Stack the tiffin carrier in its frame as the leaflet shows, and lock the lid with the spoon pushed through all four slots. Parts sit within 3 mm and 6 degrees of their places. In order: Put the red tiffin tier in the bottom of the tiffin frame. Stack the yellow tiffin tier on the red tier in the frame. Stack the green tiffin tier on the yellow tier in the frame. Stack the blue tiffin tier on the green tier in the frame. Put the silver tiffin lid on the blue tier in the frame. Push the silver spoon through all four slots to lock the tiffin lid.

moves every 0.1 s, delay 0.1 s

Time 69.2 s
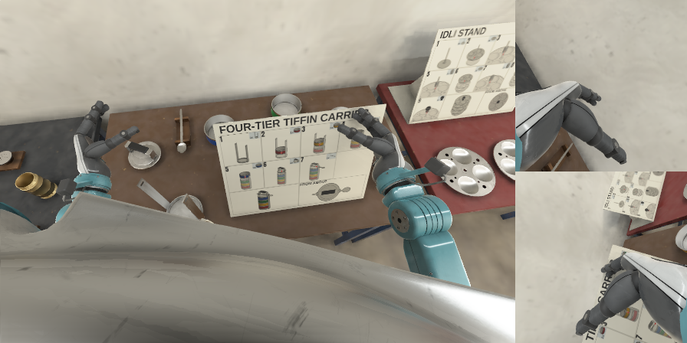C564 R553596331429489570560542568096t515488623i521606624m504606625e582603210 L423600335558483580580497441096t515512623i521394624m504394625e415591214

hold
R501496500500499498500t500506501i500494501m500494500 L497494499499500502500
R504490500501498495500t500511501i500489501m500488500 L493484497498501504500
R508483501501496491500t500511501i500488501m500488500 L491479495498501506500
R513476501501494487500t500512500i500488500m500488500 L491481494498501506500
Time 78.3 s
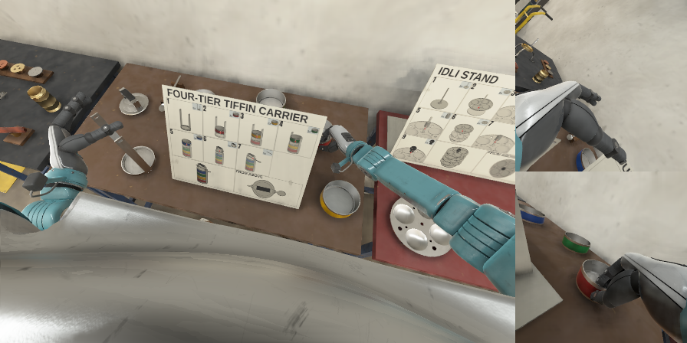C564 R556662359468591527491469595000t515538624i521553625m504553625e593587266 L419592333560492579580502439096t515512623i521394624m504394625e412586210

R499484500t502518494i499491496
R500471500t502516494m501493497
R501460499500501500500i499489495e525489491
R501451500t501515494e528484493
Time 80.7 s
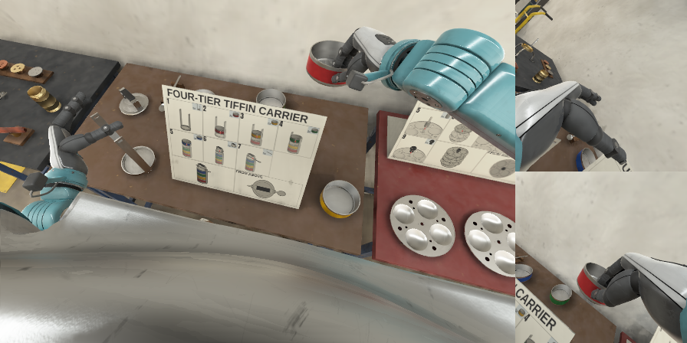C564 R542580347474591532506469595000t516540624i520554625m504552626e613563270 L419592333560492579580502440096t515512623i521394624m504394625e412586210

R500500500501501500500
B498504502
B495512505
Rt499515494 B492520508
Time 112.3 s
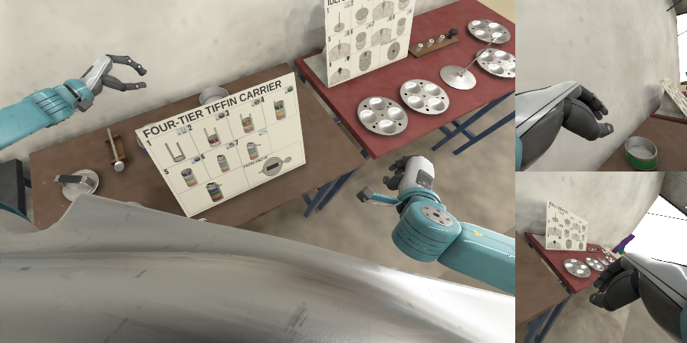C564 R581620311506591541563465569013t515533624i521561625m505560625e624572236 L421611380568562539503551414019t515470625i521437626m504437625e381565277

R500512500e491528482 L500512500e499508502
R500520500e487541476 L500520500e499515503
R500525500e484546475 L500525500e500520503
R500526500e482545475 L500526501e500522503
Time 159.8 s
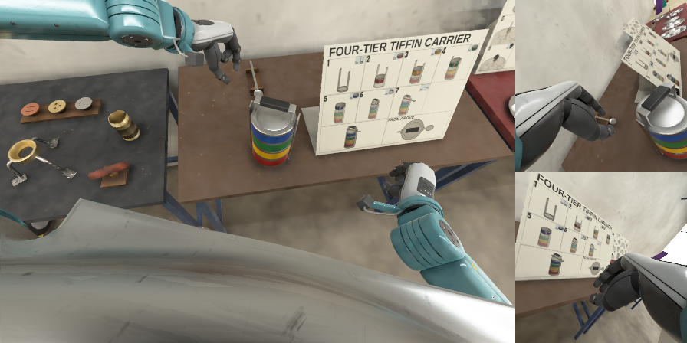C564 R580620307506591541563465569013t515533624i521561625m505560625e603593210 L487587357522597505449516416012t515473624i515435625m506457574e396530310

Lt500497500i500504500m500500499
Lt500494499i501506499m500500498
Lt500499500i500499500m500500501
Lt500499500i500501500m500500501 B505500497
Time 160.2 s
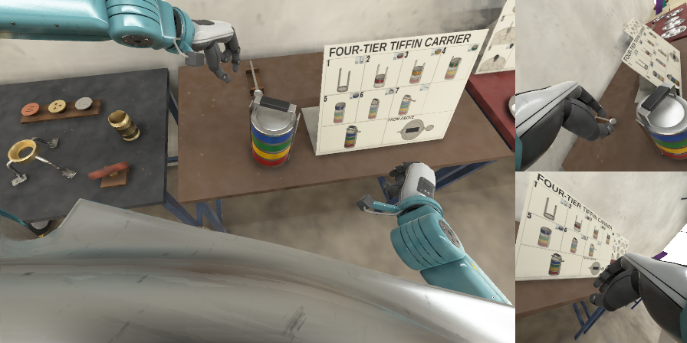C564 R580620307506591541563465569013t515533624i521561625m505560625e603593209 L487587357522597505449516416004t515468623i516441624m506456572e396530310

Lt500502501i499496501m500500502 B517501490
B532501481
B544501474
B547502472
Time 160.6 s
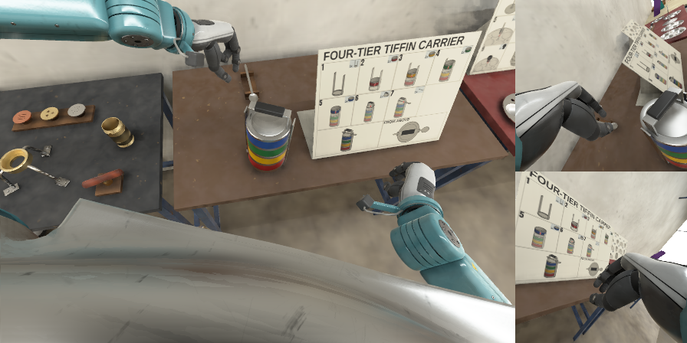C564 R580620307506591541563464569013t515533624i521561625m505560625e604593212 L487587357522597506449517416007t515469624i515438625m506456574e397530315

B540502476
B526501484
hold
hold
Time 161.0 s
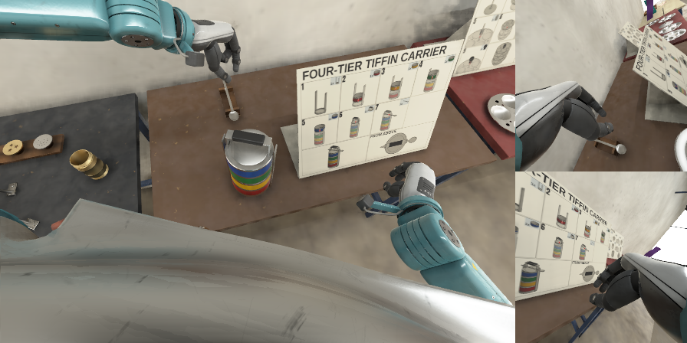C564 R580620306506591540563465570013t515533624i521561625m505560625e603593209 L487587357522597505448516416007t515469624i515437625m506456574e396529309

hold
hold
hold
hold
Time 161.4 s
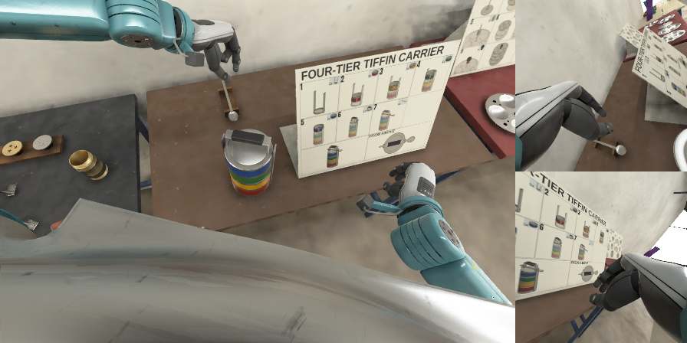C564 R580620307506591541563465569013t515533624i521561625m505560625e603593209 L487587357522597505448516416007t515469624i515437625m506456574e396530310

hold
hold
hold
L499508505501503502500
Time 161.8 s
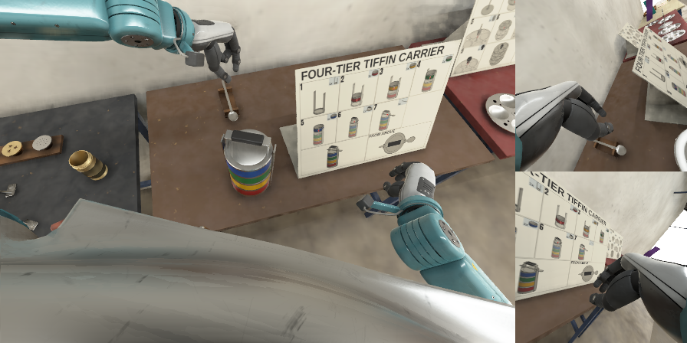C564 R580620307506591541563465569013t515533624i521561625m505560625e603593210 L487587357522597505449516416007t515469624i515437625m506456574e396530310

L497516509503506503500
L496525515505509505500
L494531519506511507500
L494535522507512508500
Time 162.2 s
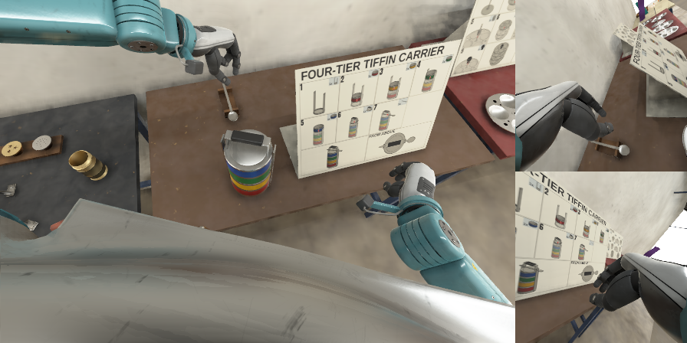C564 R580620307506591541563465569013t515533624i521561625m505560625e603593210 L485595362517598508439517422007t515469624i515437625m506456574e398532312

L494537523508513508500e516507511
L494538524508513508500
L493537524508513508500
L493537524508513508500
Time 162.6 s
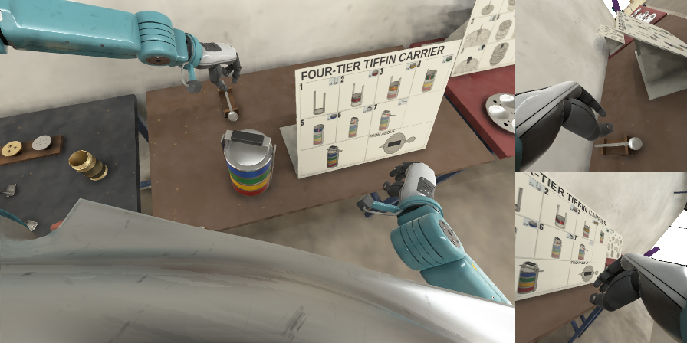C564 R580620307506591541563465569013t515533624i521561625m505560625e603593210 L482610372508598516424517437007t515469624i515437625m506456574e405535317

L494536524508513508500
L495537522507513508500
L496536521507513508500
L497534515507512507500
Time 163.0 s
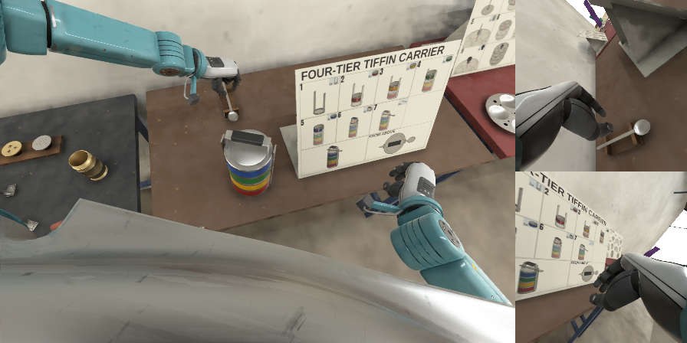C564 R580620307506591541563465569013t515533624i521561625m505560625e603593210 L480624381501597525413513453007t515469624i515437625m506456574e415536322

L498531508507511506500
L498525502505508505500
L499517500503504503500
L501509499501502502500
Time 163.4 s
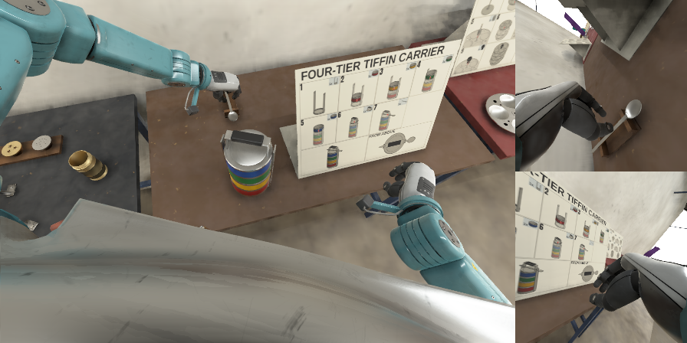C564 R580620307506591541563465569013t515533624i521561625m505560625e603593209 L479638386497594534405508469007t515469624i515437625m506456574e426544324

L501504500
hold
hold
hold
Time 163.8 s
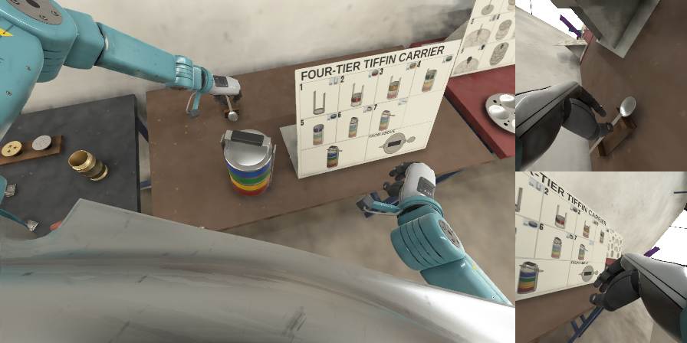C564 R580620307506591541563465569013t515533624i521561625m505560625e603593210 L479639385496594534405507470007t515469624i515437625m506456574e427544324

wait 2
L499506500
L499512499501500500500
L499513499
L499511500
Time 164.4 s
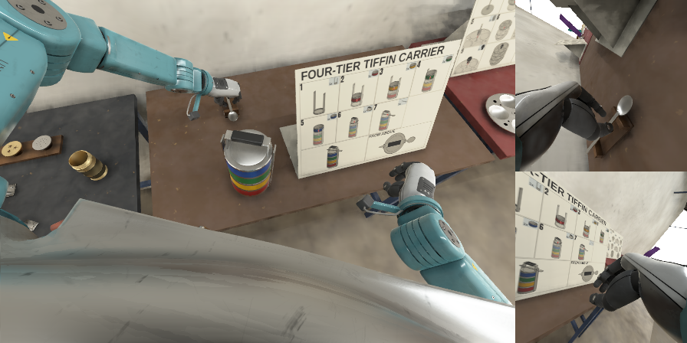C564 R580620307506591541563465569013t515533624i521561625m505560625e603593209 L479643385496594535405508470007t515469624i515437625m506456574e427548324

L500506500
L500503500
L500501500
hold
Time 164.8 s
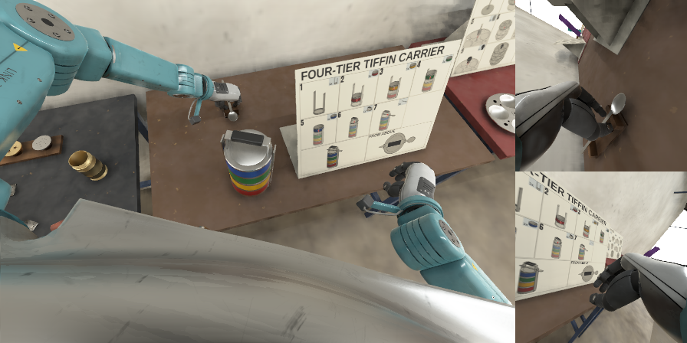C564 R580620307506591541563465569013t515533624i521561625m505560625e603593210 L478645385496594535405508470007t515469624i515437625m506456574e427550323

hold
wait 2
Lt500495500i501505500
Li500505500
Lt500495500i500505500
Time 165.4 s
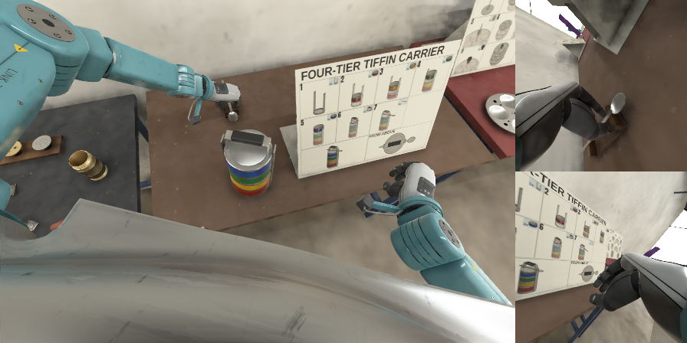C564 R580620307506591541563465569013t515533624i521561625m505560625e603593210 L478645385496594535405508470004t515467624i516439626m506456574e427550323

Lt500495500i500505500
Lt500496500i501505500
Lt500501500
Lt501497499i501504499m500500499
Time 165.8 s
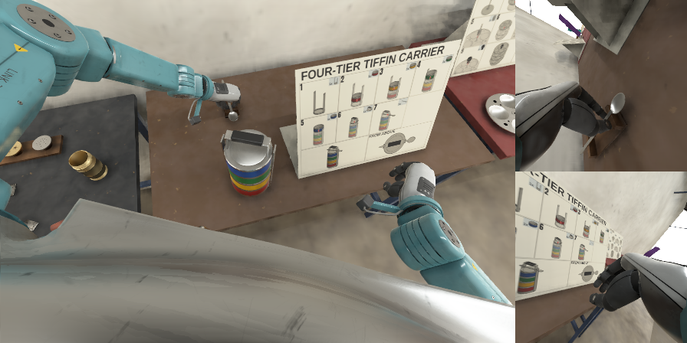C564 R580620307506591541563465569013t515533624i521561625m505560625e603593210 L479645385496594535405508470000t515465625i516444626m506456574e427550323

Li500503498m500500497
Lt500493499i500504499
Lt500494499m500500497
hold
L500499500
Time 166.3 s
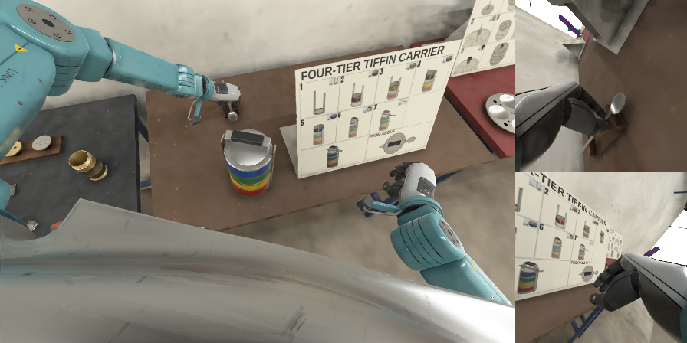C564 R580620307506591541563465569013t515533624i521561625m505560625e603593210 L478645385496594535405508470000t515463625i516444626m506456571e427550323

L498492499
L495484495500499500500
L488478486499496499500
L482476477499494499500
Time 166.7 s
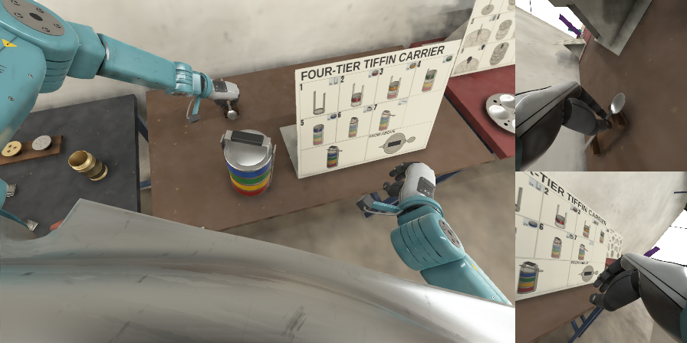C564 R580620307506591541563465569013t515533624i521561625m505560625e603593209 L477641384496594535405508469000t515463625i516444626m506456570e419547322

L480470473500492500500
L483463474500489500500e451499472
L491458477500486500500e466494479
L500457481500484500500
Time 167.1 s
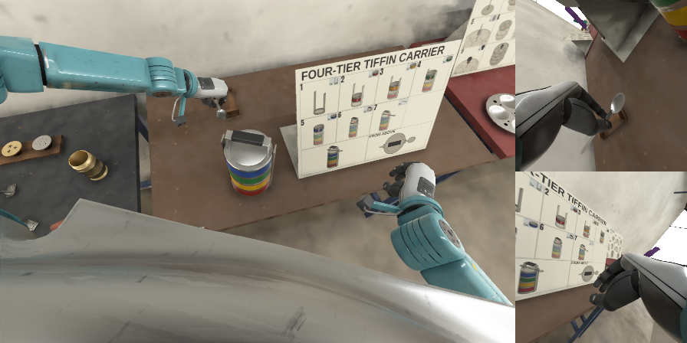C564 R580620307506591541563465569013t515533624i521561625m505560625e604593210 L469627373491594534411508456000t515463625i516444626m506456570e399547311

L508458485500483500500
L512459488500483500500
L513460490499482500500
L513462491499482500500
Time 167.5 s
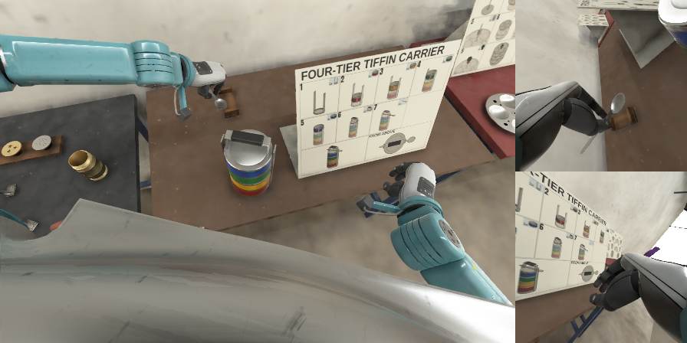C564 R580620307506591541563465569013t515533624i521561625m505560625e603593209 L472611367484594532422508438000t515463625i516444626m506456570e397545310

L512464492500482500500e515488513
L511465492500483501500
L511468493500484501500
L509473493499486500500
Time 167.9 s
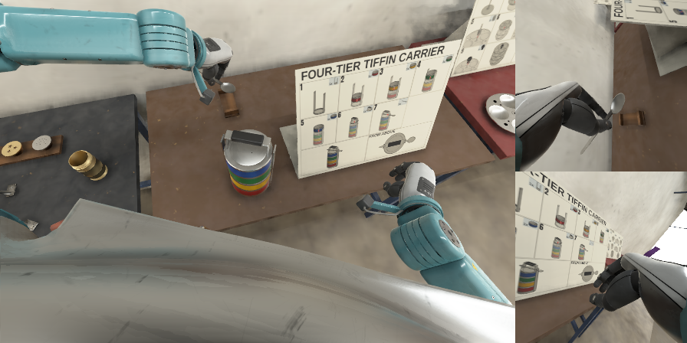C564 R580620307506591541563465569013t515533624i521561625m505560625e603593210 L477594363476594526443508418000t515463625i516444626m506456570e404539316

L506480495499490500500
L504487497500494501500
L502494499500497501500
hold
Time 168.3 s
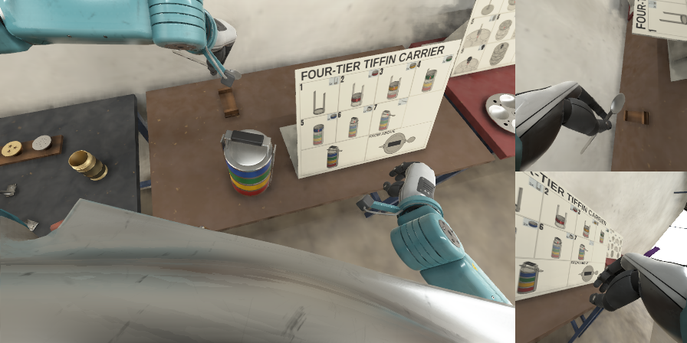C564 R580620307506591541563465569013t515533624i521561625m505560625e603593210 L479587361473594522454508411000t515463625i516444626m506456570e408537318

L500499500500499500500
L500500500
hold
hold
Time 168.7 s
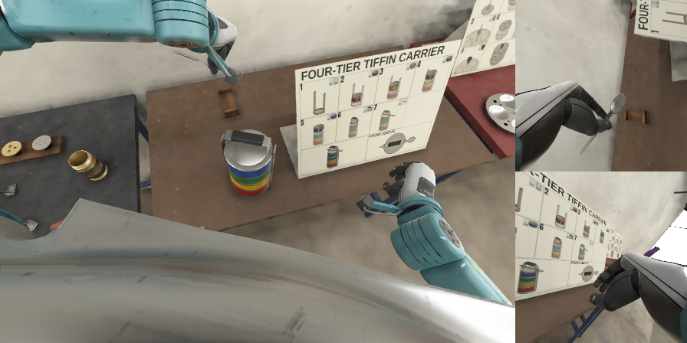C564 R580620307506591541563465569013t515533624i521561625m505560625e603593210 L479586361473594521456508411000t515463625i516444626m506456570e408537319

L500500500t502496499i501505498m500500499
hold
hold
hold
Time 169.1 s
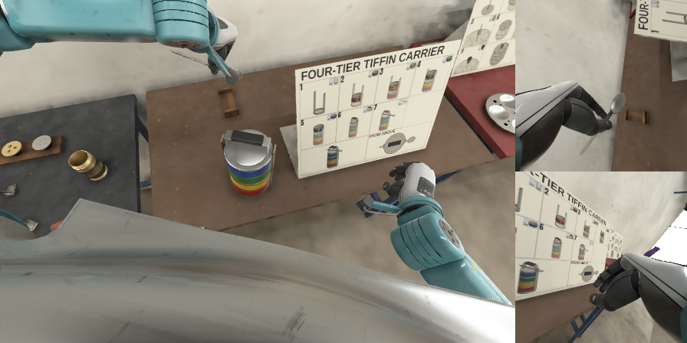C564 R580620307506591541563465569013t515533624i521561625m505560625e603593209 L479586361473594521456507411000t516463625i516444626m506456570e409537319

hold
hold
hold
hold
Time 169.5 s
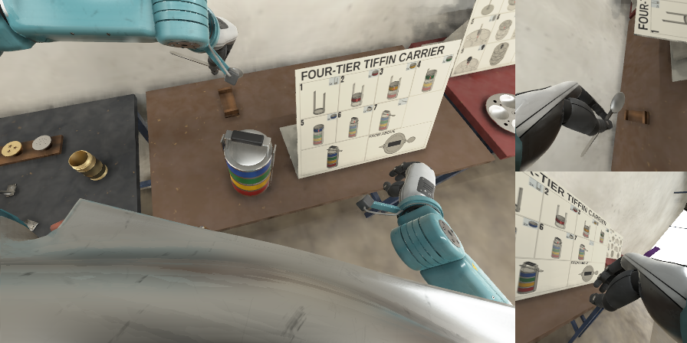C564 R580620307506591541563465569013t515533624i521561625m505560625e603593209 L479586361473594521455507411000t516463625i516444626m506456570e409537319

hold
hold
Lt499495499
hold
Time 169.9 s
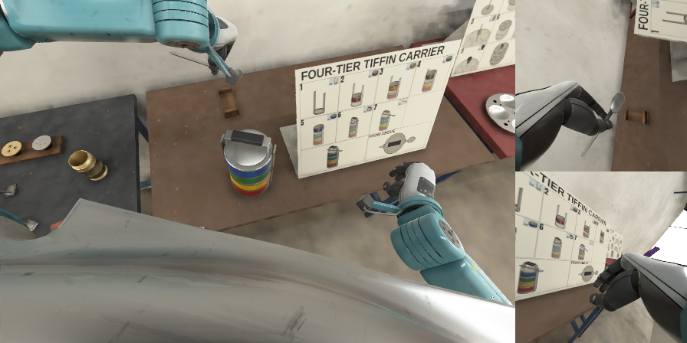C564 R580620307506591541563465569013t515533624i521561625m505560625e603593209 L479586361473594521455507411000t516463625i516444626m506456570e409537319

hold
hold
hold
hold
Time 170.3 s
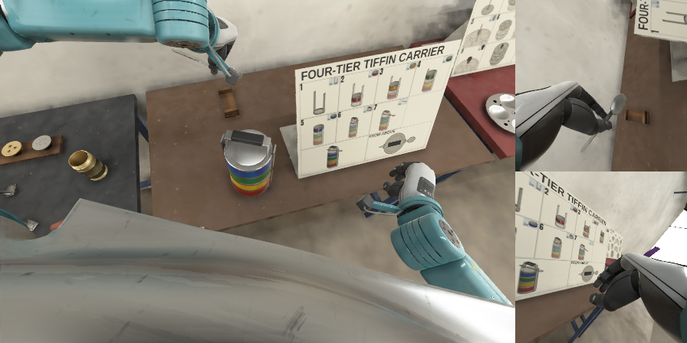C564 R580620307506591541563465569013t515533624i521561625m505560625e603593209 L479586361473594521456507411000t515463625i516444626m506456570e408537319

hold
hold
hold
B499498500
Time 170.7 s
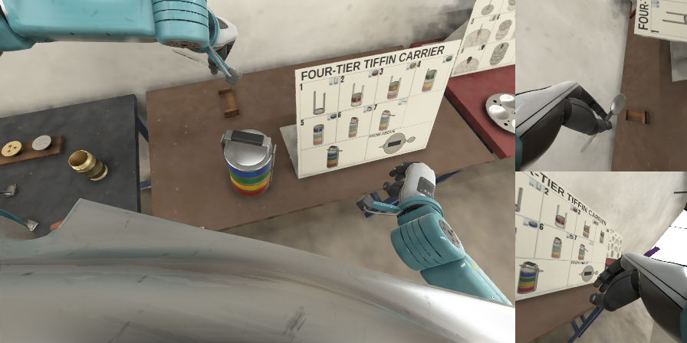C564 R580620307506591541563465569013t515533624i521561625m505560625e603593209 L479586361473594521456507411000t515463625i516444626m506456570e408537319

B497493500
B493483500
B489473500
B485463501
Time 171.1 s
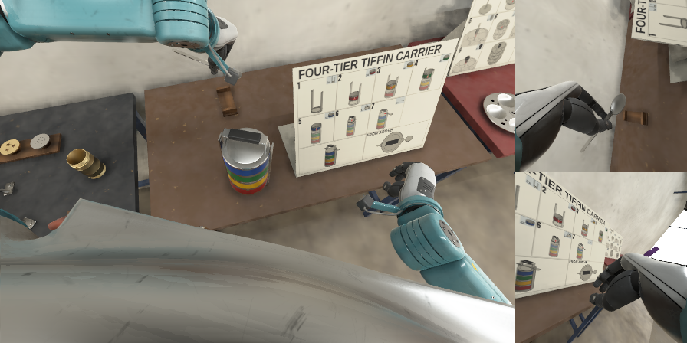C564 R580620307506591541563465569013t515533624i521561625m505560625e606593208 L479586361473594521456507411000t515463625i516444626m506456570e411537317

B482455501
B479449501
B477444501
B476441501
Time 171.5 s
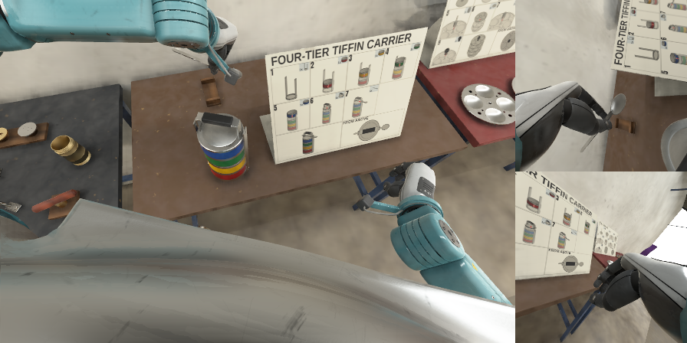C564 R580620307506591541563465569013t515533624i521561625m505560625e606593207 L479586361473594521455507411000t515463625i516444626m506456570e412537316

Lt501495498 B475440501
B475440500
B476441500
B478445501
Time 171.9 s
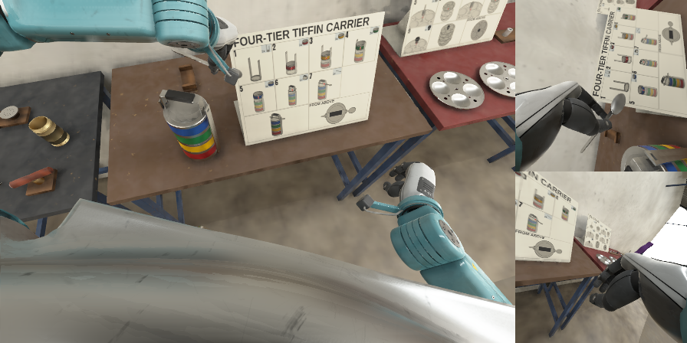C564 R580620307506591541563465569013t515533624i521561625m505560625e606593208 L479586361473594522455508411000t515463625i516444626m506456570e411537317

B480450501
B483457501
B486465501
B489473500
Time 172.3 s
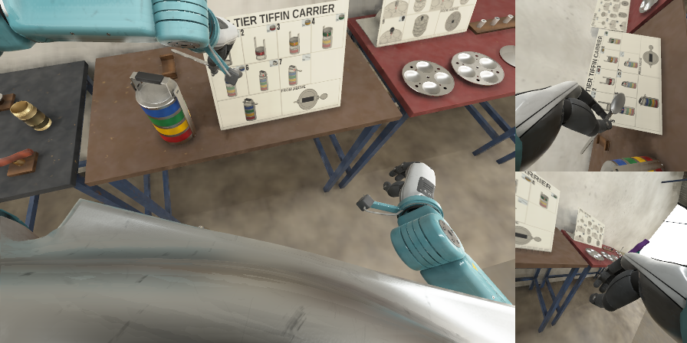C564 R580620307506591541563465569013t515533624i521561625m505560625e605593209 L479586361472594522456508411000t515463625i516444626m506456570e410537318

B493483500
B497493500
hold
hold
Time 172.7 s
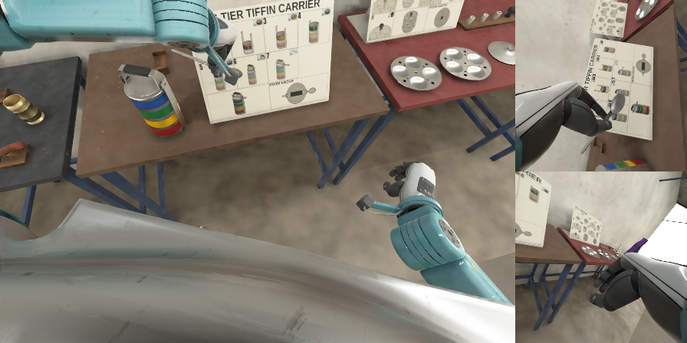C564 R580620307506591541563465569013t515533624i521561625m505560625e603593210 L479586361472594522456508411000t515463625i516444626m506456570e408537319

hold
hold
hold
hold
